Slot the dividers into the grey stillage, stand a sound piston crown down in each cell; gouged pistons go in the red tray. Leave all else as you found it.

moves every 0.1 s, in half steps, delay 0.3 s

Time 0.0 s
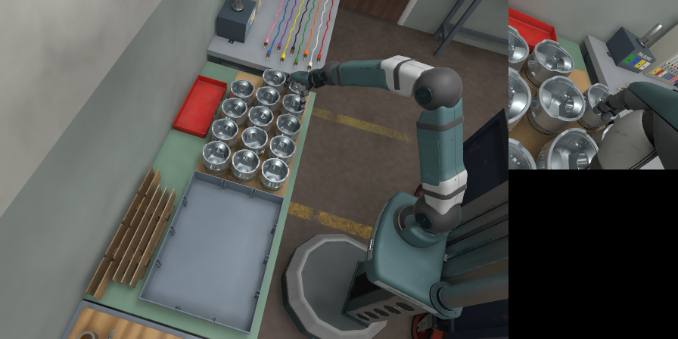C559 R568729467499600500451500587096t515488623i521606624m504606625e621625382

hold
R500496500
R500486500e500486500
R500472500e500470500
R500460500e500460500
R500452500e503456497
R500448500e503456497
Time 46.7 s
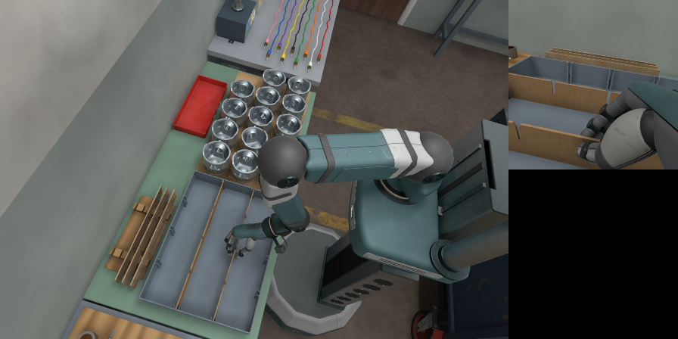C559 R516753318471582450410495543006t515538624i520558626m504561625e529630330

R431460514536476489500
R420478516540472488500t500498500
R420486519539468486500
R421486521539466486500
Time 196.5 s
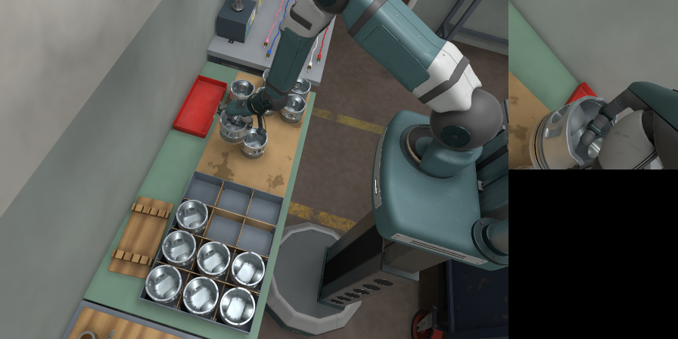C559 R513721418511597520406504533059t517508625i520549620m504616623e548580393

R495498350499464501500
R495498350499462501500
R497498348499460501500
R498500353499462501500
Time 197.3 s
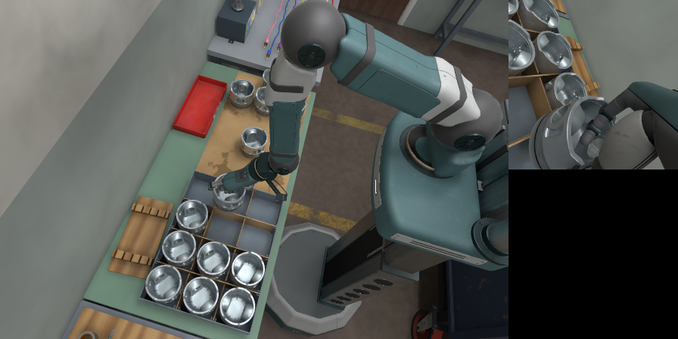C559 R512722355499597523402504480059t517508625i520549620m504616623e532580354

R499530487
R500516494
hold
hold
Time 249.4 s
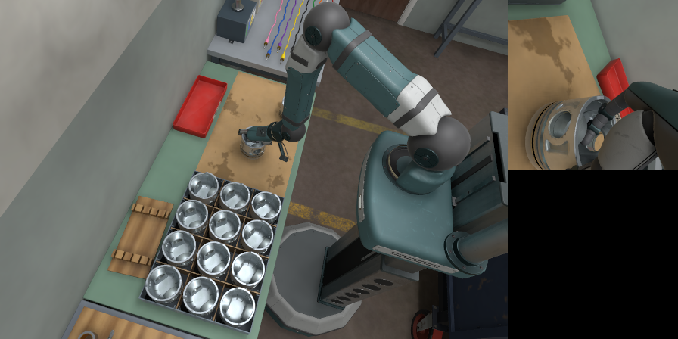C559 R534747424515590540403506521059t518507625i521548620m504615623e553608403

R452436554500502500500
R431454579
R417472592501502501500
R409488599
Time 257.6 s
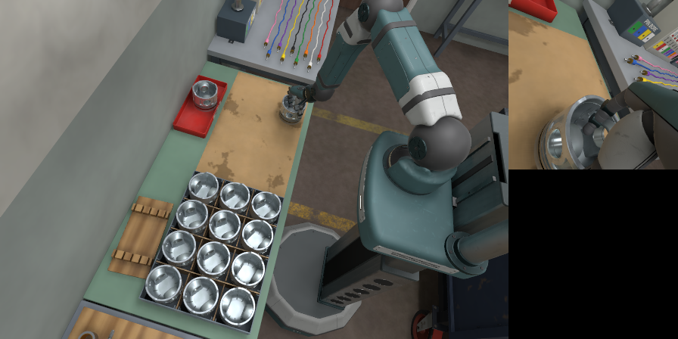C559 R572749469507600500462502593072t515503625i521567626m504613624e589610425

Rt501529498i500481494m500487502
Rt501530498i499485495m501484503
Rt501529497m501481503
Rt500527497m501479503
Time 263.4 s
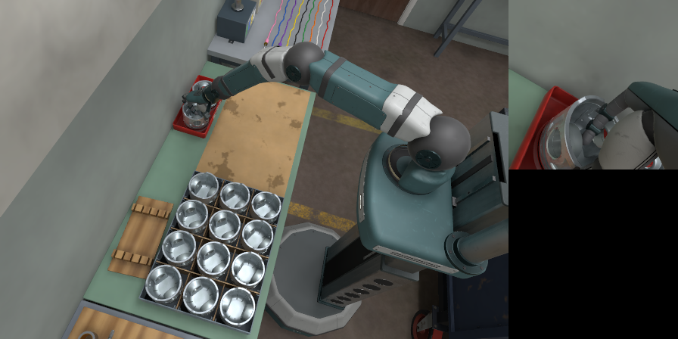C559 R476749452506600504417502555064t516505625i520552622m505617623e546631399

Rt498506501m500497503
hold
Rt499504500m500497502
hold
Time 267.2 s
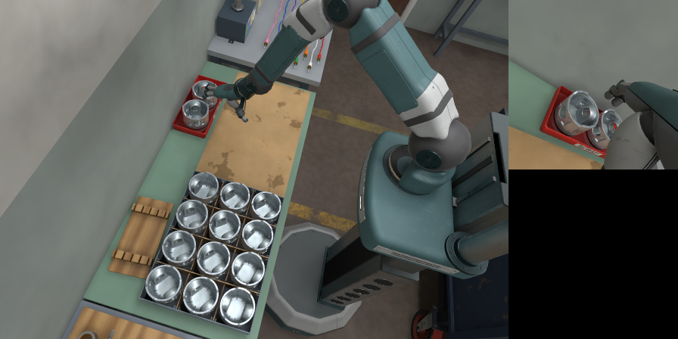C559 R502718432506600505417502556096t515464606i521630607m504630608e555585392

hold
hold
hold
hold
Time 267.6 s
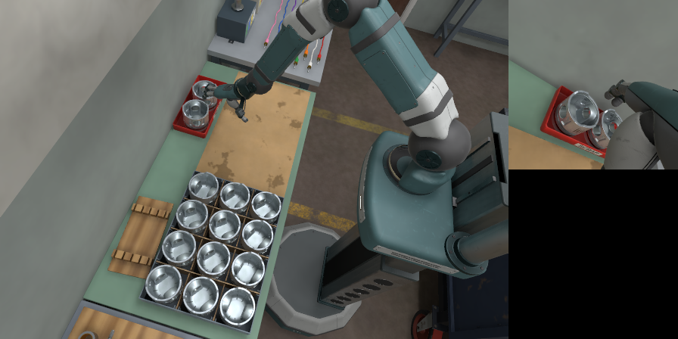C559 R502718432506600504417503555096t515464606i521630607m504630608e555585392

hold
hold
hold
hold
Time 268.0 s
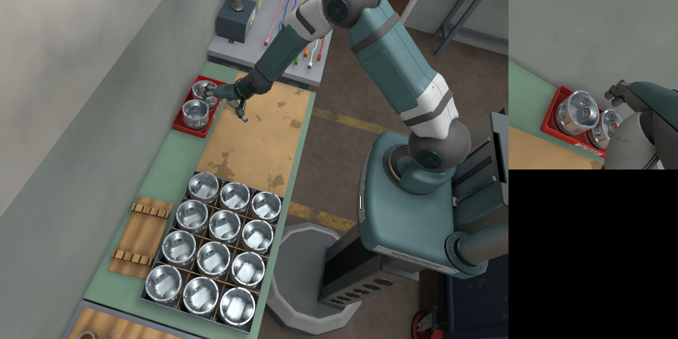C559 R502718432506600504417503555096t515464606i521630607m504630608e555585392

done
